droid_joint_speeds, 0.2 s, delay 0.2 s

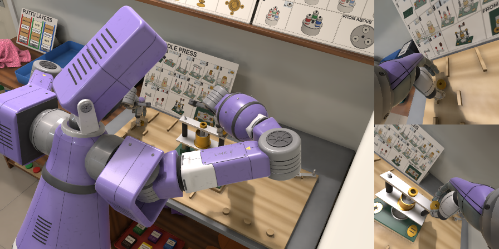R joints 131 58 -112 123 62 -64 69, 488 -179 233, -1 0 -100, 100 8 -1, 22, tips 15 28 124, 24 65 126, 6 65 125, -10 40 60. L joints 98 47 -105 97 37 -64 95, 560 236 49, 1 0 -100, -91 -41 0, 54, tips 15 -12 125, 23 -81 126, 7 -81 126, -10 -41 66. Torso joints 471. Base. Camera -414 -585 1100, 65 39 -65, 52 -85 1

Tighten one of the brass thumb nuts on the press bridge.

[-0.14, -0.73, 0.10, -0.54, 0.58, -1.18, 1.88, 0.92, 0.000, 0.000, 0.000, 0.000, 0.000, 0.000, 0.000, 0.000, 0.000, 0.000, 0.005, -0.007, -0.01, -0.01, 0.00, -0.01, 0.00, 0.01, 0.00, 0.44, 0.000, 0.000, 0.000, 0.000, 0.000, 0.000, 0.000, 0.000, 0.000, 0.000, 0.000, 0.000, 0.002, 0.000, 0.000, 0.00]
